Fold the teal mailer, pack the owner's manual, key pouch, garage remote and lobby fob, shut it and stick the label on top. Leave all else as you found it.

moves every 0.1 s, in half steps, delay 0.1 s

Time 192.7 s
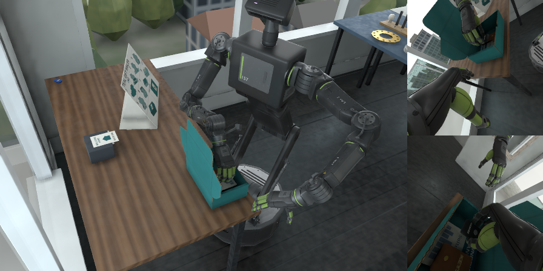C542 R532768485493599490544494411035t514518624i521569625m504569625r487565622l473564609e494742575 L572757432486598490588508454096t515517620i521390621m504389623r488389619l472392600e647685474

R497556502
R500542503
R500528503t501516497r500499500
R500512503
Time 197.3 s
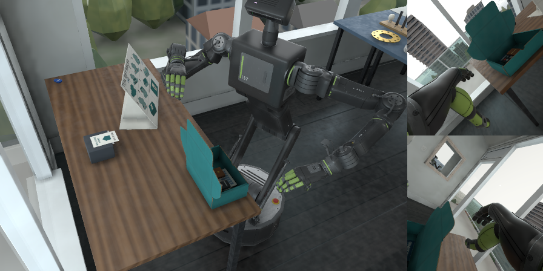C542 R482697525498576435506435424049t516514625i521579626m504579626r487579622l473581610e468735615 L592745454466594493592534517096t515517620i521390621m504389623r488389619l472392600e684689508

R391498527481512494500
R391496527481512494500
R400496526481512494500e517518517
R436498517488508497500
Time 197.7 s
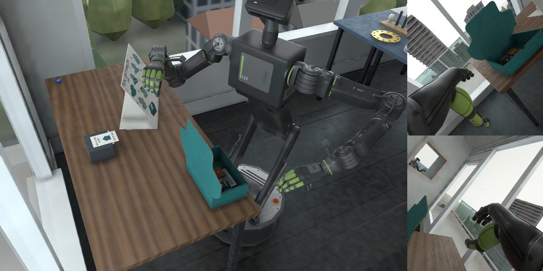C542 R459696529495567426497425433049t516514625i521579626m504579626r487579622l473581610e472739627 L592745454466594493592534517096t515517620i521390621m504389623r488389619l472392600e684689508

hold
R498498501
hold
hold
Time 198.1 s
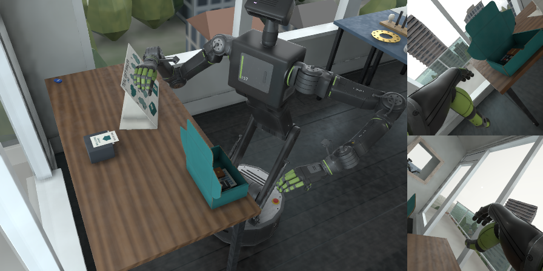C542 R453696530494564423495423436049t516514625i521579626m504579626r487579622l473581610e474740627 L592745454466594493592534517096t515517620i521390621m504389623r488389619l472392600e684689508

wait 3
L498500501
hold
L500498503
hold
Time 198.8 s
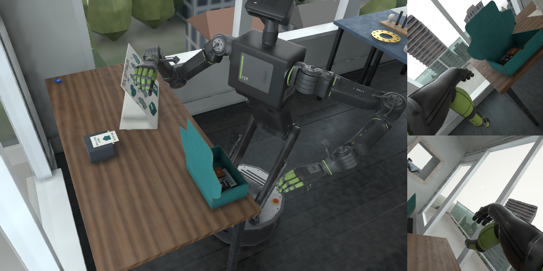C542 R453696530494564423495423436049t516514625i521579626m504579626r487579622l473581610e474740627 L592746454466594493592534517096t515517620i521390621m504389623r488389619l472392600e684689508

B499498499
B496492497
B492482494
B488472490
B484463487
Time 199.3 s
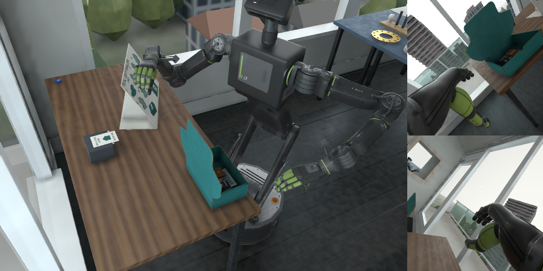C542 R452696534493564424495423436049t516514625i521579626m504579626r487579622l473581610e472740632 L590746457466594494592534517096t515517620i521390621m504389623r488389619l472392600e682689510

B480456484
B477450482
B475445480
B473441479
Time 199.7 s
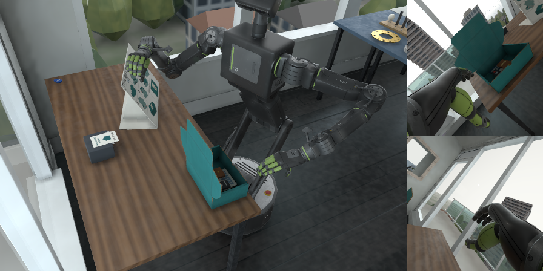C542 R440696559490564424492423437049t516514625i521579626m504579626r487579622l473581610e466740655 L574746476466594495593534512096t515517620i521390621m504389623r488389619l472392600e670689524

B472439478
B471438478
B471438478
B472440479
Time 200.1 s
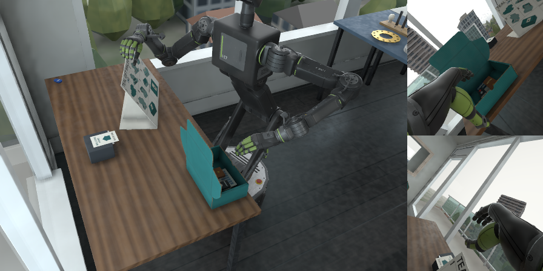C542 R426696594485564425488423437049t516514625i521579626m504579626r487579622l473581610e458740688 L555746502466594497594534506096t515517620i521390621m504389623r488389619l472392600e653689544

B475444480
B477449481
B479455483
B483463487
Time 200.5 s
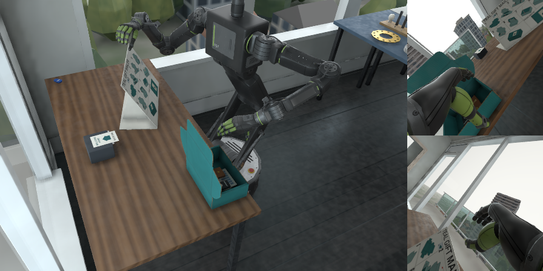C542 R416696628481564426484423438049t516514625i521579626m504579626r487579622l473581610e453740719 L539745528466594499594534500096t515517620i521390621m504389623r488389619l472392600e639689564

B487471490
B491479493
B495489496
B499494501
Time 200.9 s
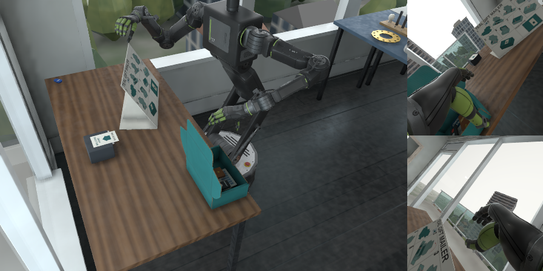C542 R411696647478564426482423439049t516514625i521579626m504579626r487579622l473581610e451740736 L531745543466594500594534497096t515517620i521390621m504389623r488389619l472392600e632689575

B501490509
B501479519
B502467529
B503456537
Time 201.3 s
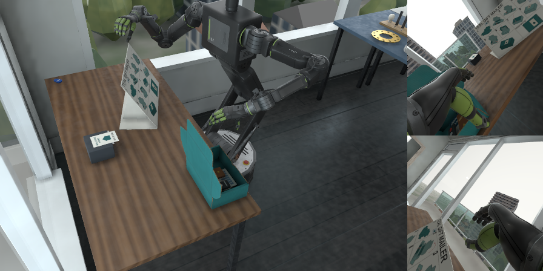C542 R410696645479564426483423438049t516514625i521579626m504579626r487579622l473581610e447740738 L531746544466594500594534499096t515517620i521390621m504389623r488389619l472392600e631689581

B503447544
B504441549
B505439552
B505437554
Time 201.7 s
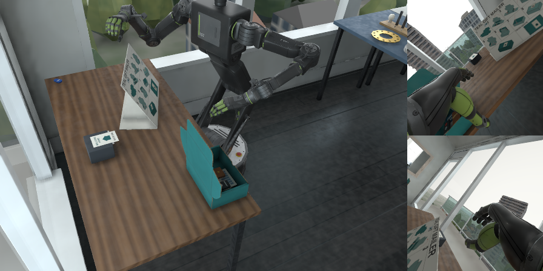C542 R399696646489564424491423437049t516514625i521579626m504579626r487579622l473581610e426740741 L533745561466594495593534511096t515517620i521390621m504389623r488389619l472392600e628689608

B505438554
B505441551
B504446546
B503453540
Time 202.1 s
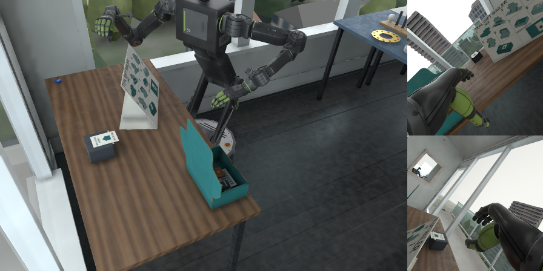C542 R387696642501564423501423436049t516514625i521579626m504579626r487579622l473581610e399740740 L533745579467594490590534526096t515517620i521390621m504389623r488389619l472392600e620689641

B502462533
B501472524
B501484514
hold
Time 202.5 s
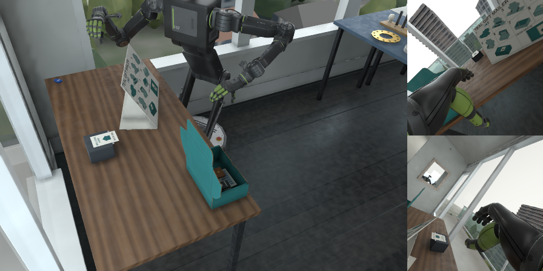C542 R379696639509564424508423437049t516514625i521579626m504579626r487579622l473581610e381740737 L531745591469594487587534535096t515517620i521390621m504389623r488389619l472392600e611689661

hold
hold
hold
hold
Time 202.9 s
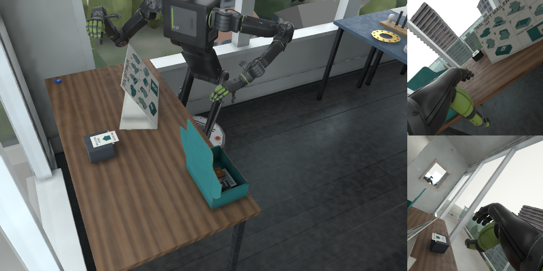C542 R381696637510564424509423437049t516514625i521579626m504579626r487579622l473581610e380740736 L532746591468594487587534536096t515517620i521390621m504389623r488389619l472392600e611689663

hold
hold
hold
hold
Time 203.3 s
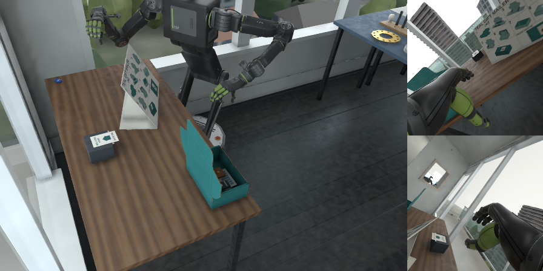C542 R380696638510564424508423437049t516514625i521579626m504579626r487579622l473581610e380740737 L531746592469594487587534536096t515517620i521390621m504389623r488389619l472392600e611689663

Ri500501500
Rt499495501i499506501m500492496r500496499
Rt499486501i497516501m500474482r501479490l501489499
Rt499478499i495519499m501467463r502465472l504470488
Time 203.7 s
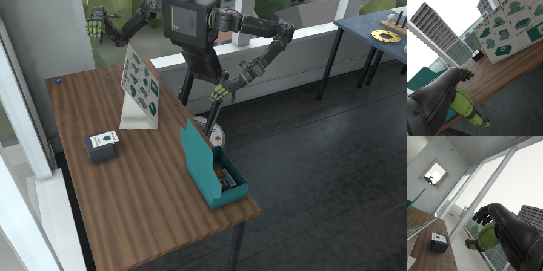C542 R380696638510564424508423437050t515514625i521581626m504577625r487579621l473581610e380740737 L531746592468594487587534536096t515517620i521390621m504389623r488389619l472392600e611689663

Rt500479497i495518497m502475457r502467455l506460467
Ri497512497m502490468r502482456l505470456
Rm501498488r501495473l502488464
Rm500500495r500500490
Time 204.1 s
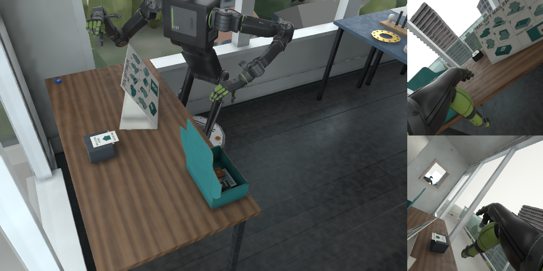C542 R380696638510564424508423437068t515490623i515603624m506544580r490540577l478540579e380740737 L531746592468594487587534536096t515517620i521390621m504389623r488389619l472392600e611689663

Rl500501494
Rr500500499l500501498
hold
Rr500500499
R483512510504504499500t501515502i500489502
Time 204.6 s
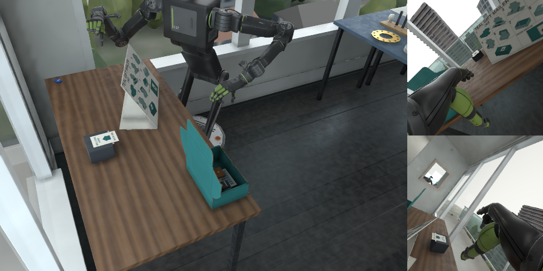C542 R380696638510564424508423437072t515488623i515606624m506544575r490540566l478539560e380740737 L531746592468594487587534536096t515517620i521390621m504389623r488389619l472392600e611689663

R453536527513510498500t501517499
R431552541519514496500t500516497i500487501
R426556544521514495500t500511490i500489493
R426558541521514495500t500511484i499490489
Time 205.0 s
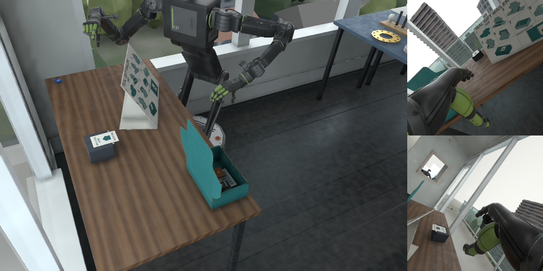C542 R371703642506570429503429430049t516505623i515594626m506544575r490540566l478539560e380740743 L531746592468594487587534536096t515517620i521390621m504389623r488389619l472392600e611689663

R425558540521516495500t500506489i500489483
R427558539522516496500t500504492i500497492
R428558540522514496500t500502497i501496493e499492526
R426558541522514496500t500502499i500499501m500500499l501500499
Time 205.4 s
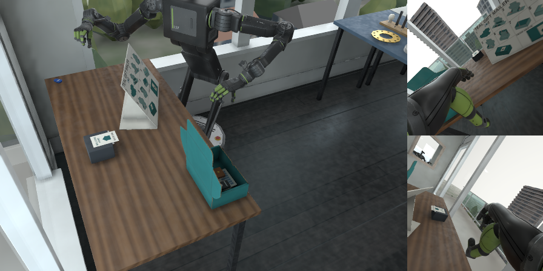C542 R356716651502580440492440420032t516514609i515579610m506544575r490540566l478539560e380738752 L531746592468594487587534536096t515517620i521390621m504389623r488389619l472392600e611689663

R425558540522516496500t500505499i500495499m500500497r500501498l501500498
R427558539522516496500t500501500i500499500m500500499r500501500l501500500
R428556540522516496500t500503499i500497498m500500499r500500499l500500499
R428558540522514496500t500498500i500502498m500500502r500500501l500500501
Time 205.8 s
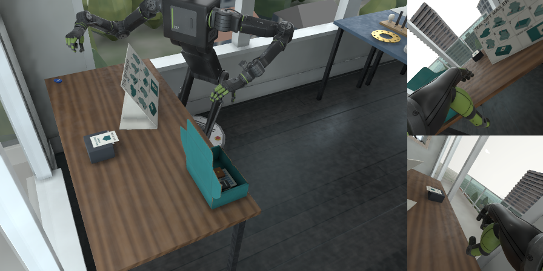C542 R340729660499589454482454413027t516518607i516576610m506544573r490541565l479539559e379736756 L531746592468594487587534536096t515517620i521390621m504389623r488389619l472392600e611689663

R427558539522514496500
R427558539522516496500i500502499r500500501
R427558539522516496500
R428558537522516496500
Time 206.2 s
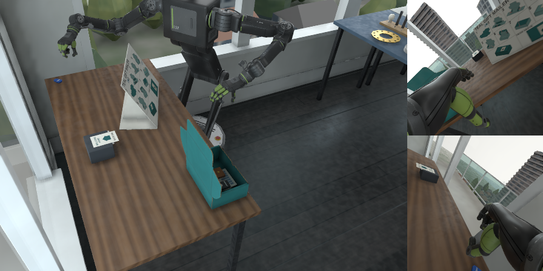C542 R324742670498595469471469409029t516517607i516578608m506544574r490540566l479539560e376732757 L531746592468594487587534536096t515517620i521390621m504389623r488389619l472392600e611689663

R427558539522514496500
R427558539520514497500
R427558539520516497500
R428558537522516496500
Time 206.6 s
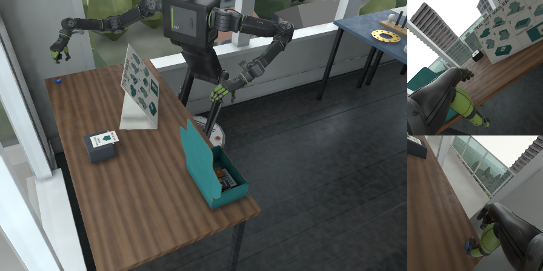C542 R308755678499599484460485409029t516516607i516578608m506544574r490540566l479539560e372727754 L531746592469594487587534536096t515517620i521390621m504389623r488389619l472392600e611689663

R428558537522516496500
R444544528516512498500
R474520512
hold
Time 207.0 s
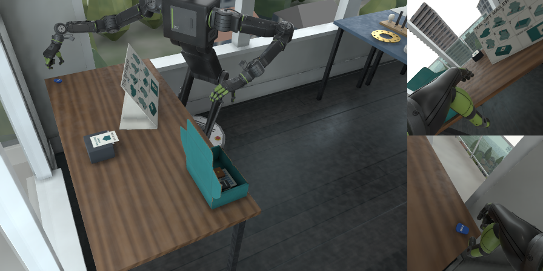C542 R293767687501600499451499413029t516516607i516578608m506544574r490540566l479539560e368723745 L531746592469594487587534536096t515517620i521390621m504389623r488389619l472392600e611689663

R503496500501500502500
hold
hold
hold
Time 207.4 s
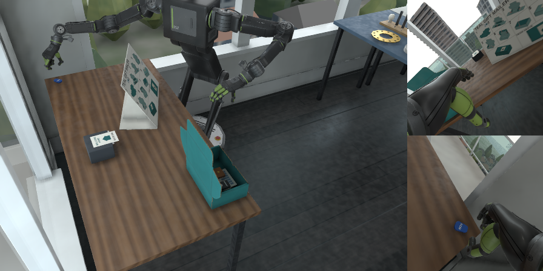C542 R293767687500600500450500413029t516516607i516578608m506544574r490540566l479539560e368722744 L531746592469594487587534536096t515517620i521390621m504389623r488389619l472392600e611689663

hold
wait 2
R506534491500496500500
R508568484500492500500
R509578481500494500500
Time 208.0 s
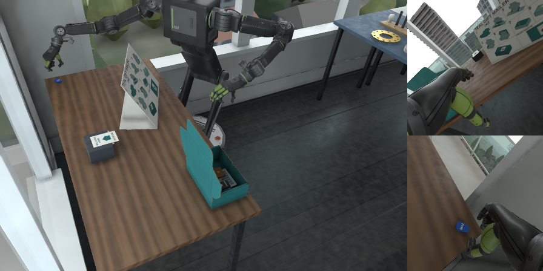C542 R293772686501600500452500412030t516516607i516578608m506544574r490540566l479539560e368723743 L531746592469594487587534536096t515517620i521390621m504389623r488389619l472392600e611689663

R507564485500496503500
R506554491501496502500
R503538498
R500518500
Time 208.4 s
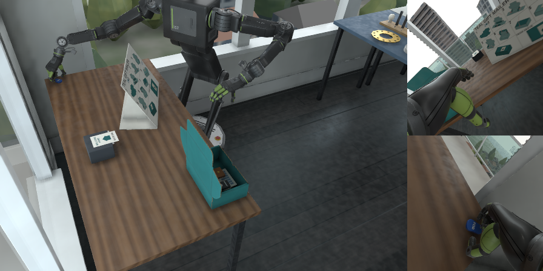C542 R294786683500600500455500411030t516516607i516578608m506544574r490540566l479539560e370726736 L531746592469594487587534536096t515517620i521390621m504389623r488389619l472392600e611689663

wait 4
R501498502
hold
R501500502
hold
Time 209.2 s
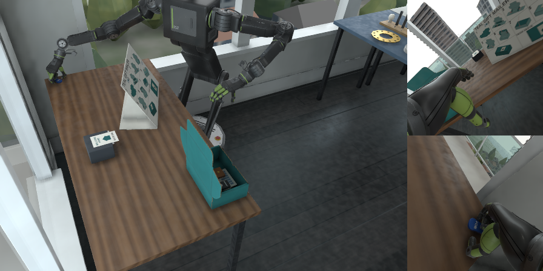C542 R294788683500600500455500411030t516516607i516578608m506544574r490540566l479539560e370727734 L531746592469594487587534536096t515517620i521390621m504389623r488389619l472392600e611689663

R501500502
R501502502
hold
Rt500499500
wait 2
Rt501505500i501495500
hold
Ri501495500
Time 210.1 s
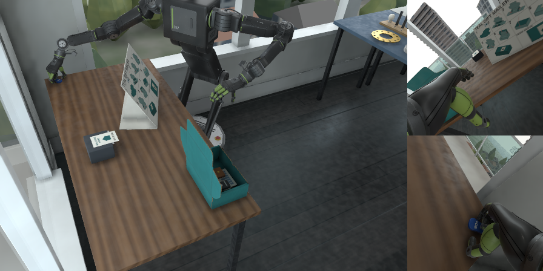C542 R294788683500600500455500411027t516518607i516576608m506544574r490540566l479539560e370726734 L531746592469594487587534536096t515517620i521390621m504389623r488389619l472392600e611689663

Rt500503500i500495500
Rt500503500i500495500
Ri500495500
Rt501502500i501495500
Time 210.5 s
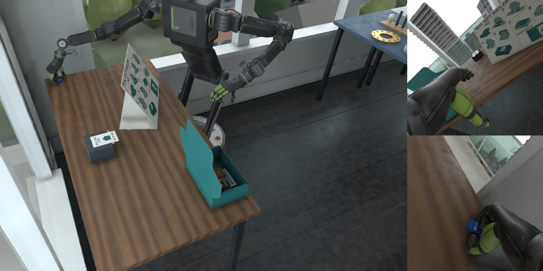C542 R294788683500600500455500411020t516522606i517569608m506544574r490540566l479539560e370727734 L531746592469594487587534536096t515517620i521390621m504389623r488389619l472392600e611689663

R500500500t501503500i501495500
Rt501503500i501495500
Rt500499500i500499500
Rt500502499i500498499m500500498r500500499l500500499
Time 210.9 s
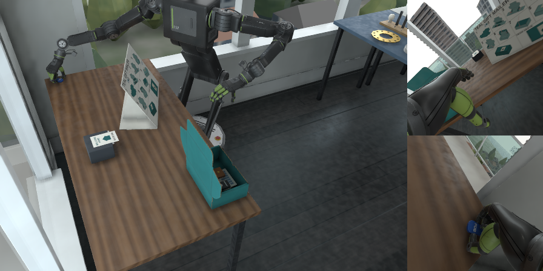C542 R294788683500600500455500411016t517524607i518565608m506544574r490540566l479539560e370726734 L531746592469594487587534536096t515517620i521390621m504389623r488389619l472392600e611689663

Rt500503499i500497498m500500497r500500497l501500497
Rt500505499i500496499m500500497
Rm500500497r500500497
Rt500503499m500500497r500500497l500500497
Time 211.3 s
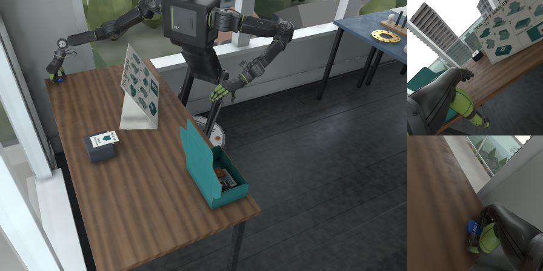C542 R294788683500600500455500411015t517525606i517566608m506544571r490540563l479539557e370726734 L531746592469594487587534536096t515517620i521390621m504389623r488389619l472392600e611689663

Ri501495498m500500497
Rm500500497r500500497
R500496500m500500497r500501497l500501498
R501490502
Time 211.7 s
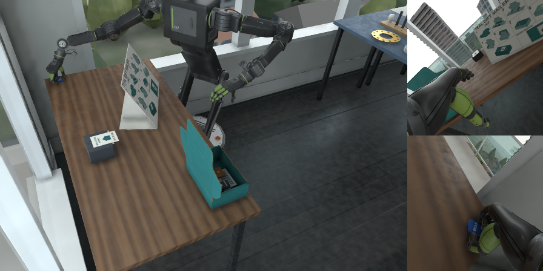C542 R294788683500600500455500411014t517526607i517566608m506544568r490540560l479539555e370726734 L531746592469594487587534536096t515517620i521390621m504389623r488389619l472392600e611689663

R501486502m500501497
R500482503r500501499l500501499
R501478502
R501474502
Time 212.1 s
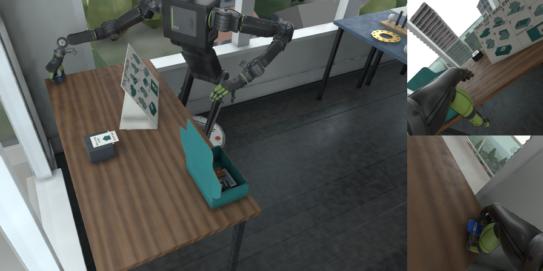C542 R294785683500600500455500411015t517526607i517566608m506545564r490541558l478541553e370726735 L531746592469594487587534536096t515517620i521390621m504389623r488389619l472392600e611689663

R501464502
R501450502
R501438502
R501434502
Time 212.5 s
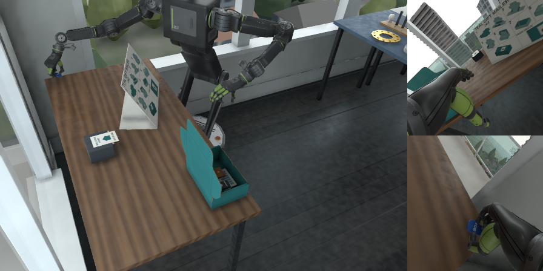C542 R294777683500600500455500411015t517526607i517566608m506545564r490542558l478541552e369725739 L531746592469594487587534536096t515517620i521390621m504389623r488389619l472392600e611689663

R500446503
R501472502
hold
hold
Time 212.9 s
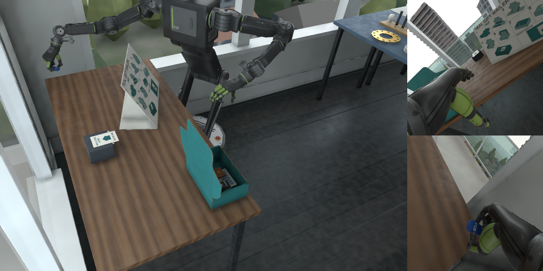C542 R294768683500600500455500411015t517526607i517566608m506545564r490542558l478541552e368723741 L531746592469594487587534536096t515517620i521390621m504389623r488389619l472392600e611689663

hold
R516454505493494500500
R533410511487488502500
R539390513485486503500
R541392512487484502500
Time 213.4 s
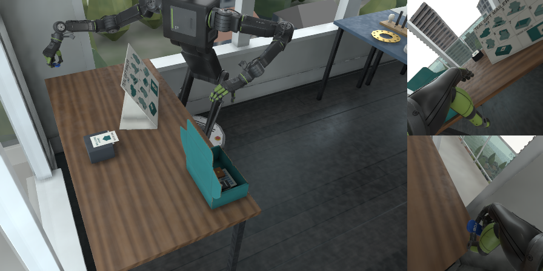C542 R297760684499600496459496409015t517526607i517566608m506545564r490542558l478541552e368722747 L531746592469594487587534536096t515517620i521390621m504389623r488389619l472392600e611689663

R541392509487484502500
R545396507486484501500
R555406497486484501500
R565412484486486501500
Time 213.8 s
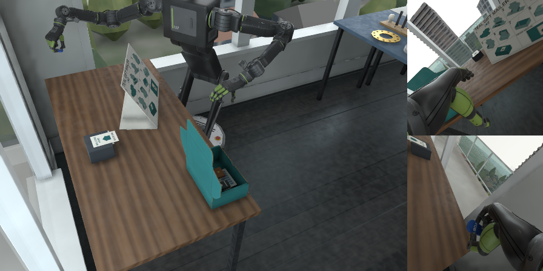C542 R306737685498599486469486406015t517526607i517566608m506545564r490542558l478541552e368719756 L531746592469594487587534536096t515517620i521390621m504389623r488389619l472392600e611689663

R574416476487486502500t498502498r499501499
R577422473487484502500
R579424472487484502500
R578424471486484501500
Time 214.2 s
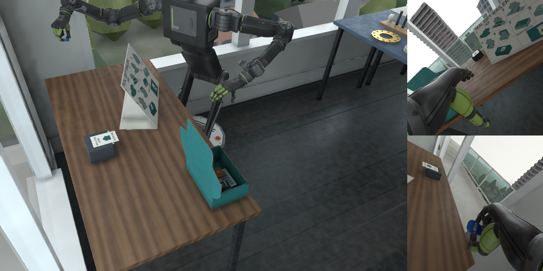C542 R321720680498597476480476405015t517526606i517566608m506545564r490542557l478541552e369719758 L531746592469594487587534536096t515517620i521390621m504389623r488389619l472392600e611689663

R578428468486486501500
R579436462486486501500
R581456451488486501500
R581472438488486501500
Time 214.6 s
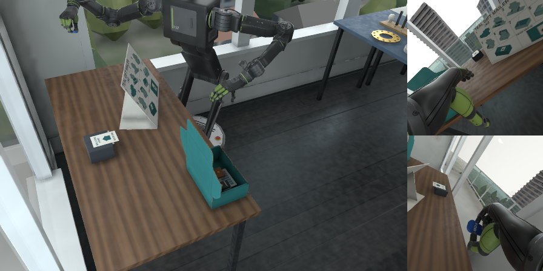C542 R337705673500594466490467406015t516526606i517566608m506545564r490542557l478541552e368718757 L531746592469594487587534536096t515517620i521390621m504389623r488389619l472392600e611689663

R583482430487486502500
R583486430487486502500
R583488430487486502500
R583488430487486502500
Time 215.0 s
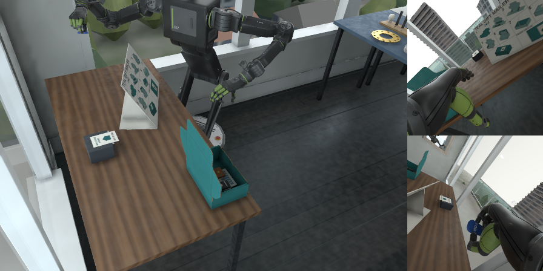C542 R355701658502591459500459409015t516526606i517566608m506545564r490542557l478541552e367719750 L531746592469594487587534536096t515517620i521390621m504389623r488389619l472392600e611689663

R584486429486486501500
R579488435488488501500
R548492460493492500500
R516496488
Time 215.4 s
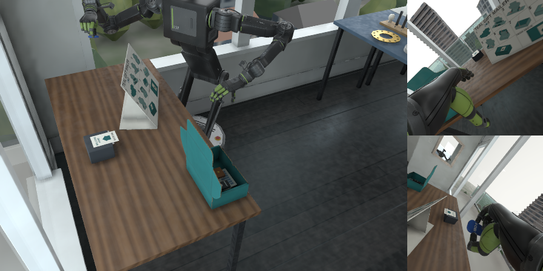C542 R371699644505588452508452413015t516526606i517566608m506545564r490542557l478541552e367722739 L531746592469594487587534536096t515517620i521390621m504389623r488389619l472392600e611689663

hold
hold
hold
hold
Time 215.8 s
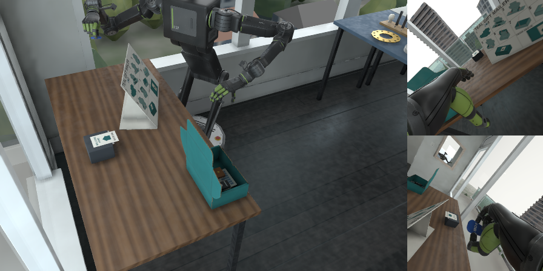C542 R375698641506587450510450414015t516526606i517566608m506545564r490542557l478541552e367722737 L531746592469594487587534536096t515517620i521390621m504389623r488389619l472392600e611689663

hold
R497498502
hold
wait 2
B500501500
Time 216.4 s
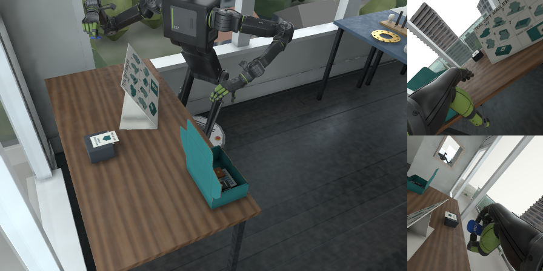C542 R374698641506587450510450414015t516526606i517566608m506545564r490542557l478541552e367722737 L531746592468594487587534536096t515517620i521390621m504389623r488389619l472392600e611689663

B501504498
B501509496
B502514494
B503518493
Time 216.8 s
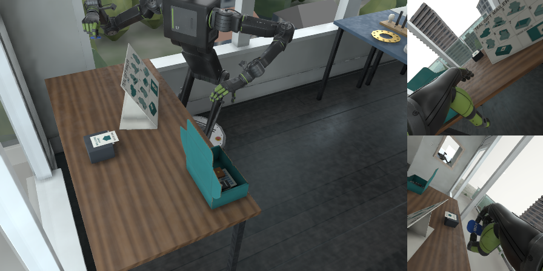C542 R375699641506586450510450414015t516526606i517566608m506545564r490542557l478541552e369722737 L531745591469594487587534535096t515517620i521390621m504389623r488389619l472392600e612689661

B504522491
R504500499 B504527489
B505531487
B506535485
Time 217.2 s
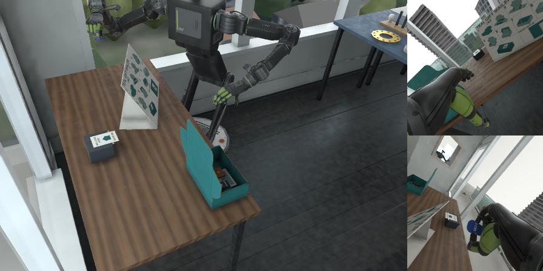C542 R381699638505587450508450414015t516526606i517566608m506545564r490542557l478541552e377722734 L536746584468594488588534533096t515517620i521390621m504389623r488389619l472392600e618689652

B507539484
B507544482
B508547481
B509550480
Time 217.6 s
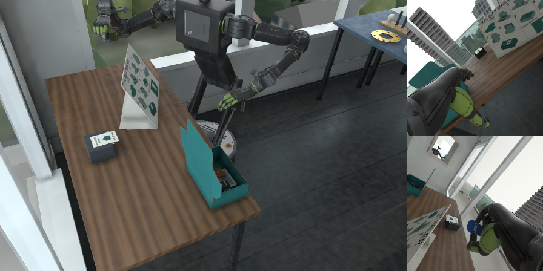C542 R390699633502586450503450414015t516526606i517566608m506545564r490542557l478541552e391722729 L542745572468594489590534529096t515517620i521390621m504389623r488389619l472392600e627689636

B510553478
B510556477
R500498500 B510558476
B510560475
